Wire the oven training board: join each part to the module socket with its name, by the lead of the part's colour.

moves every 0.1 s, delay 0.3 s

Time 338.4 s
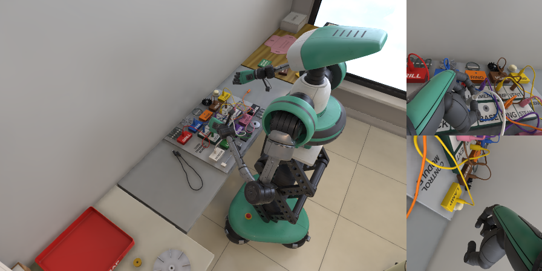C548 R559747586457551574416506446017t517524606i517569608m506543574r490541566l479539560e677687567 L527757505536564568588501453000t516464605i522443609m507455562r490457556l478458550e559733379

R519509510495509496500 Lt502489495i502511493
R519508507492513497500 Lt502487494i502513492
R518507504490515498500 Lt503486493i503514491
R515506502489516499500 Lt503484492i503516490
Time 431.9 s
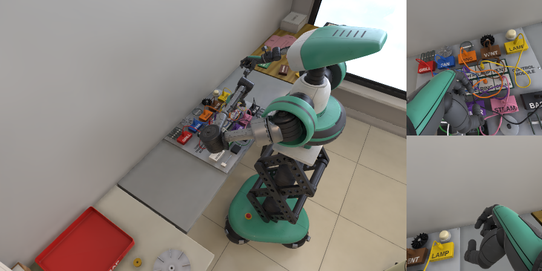C548 R567737594439571464450500586014t517527606i517567608m507544574r490540566l478539560e680666567 L549737511542590513587464468013t518473606i517433608m506457574r490460566l478461559e514702424

L454495463502500496500
L454496463501500497500
L454498463501499498500
L453498464501498500500
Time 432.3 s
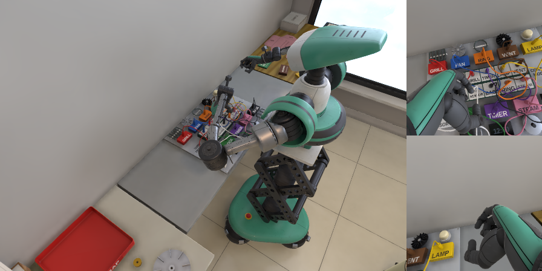C548 R567737594439571464450500586014t517527606i517567608m507544574r490540566l478539560e680666567 L527734495552584515582456464013t518473606i517433608m506457574r490460566l478461559e513695394

L454499464501497502500
L454499464500497503500
L454500464500496504500
L454501465500495505500
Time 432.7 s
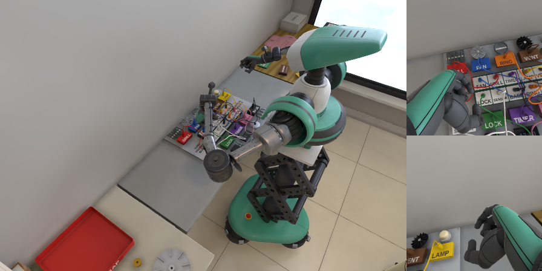C548 R567737594439571464450500586014t517527606i517567608m507544574r490540566l478539560e680666567 L511733482552583517582455465013t518473606i517433608m506457574r490460566l478461559e516690381

L455502465500494508500
L456503466499493510500
L460503468499492512500
L465503472499492513500
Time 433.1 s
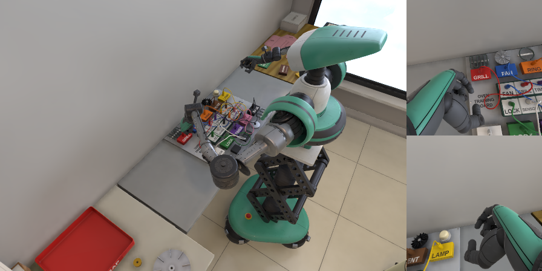C548 R567737594439571464450500586014t517527606i517567608m507544574r490540566l478539560e680666567 L489734467545587521588462471013t518473606i517433608m506457574r490460566l478461559e522683370

L473503478499491515500
L479504483499490516500
L487503489499490516500
L493503493499490516500
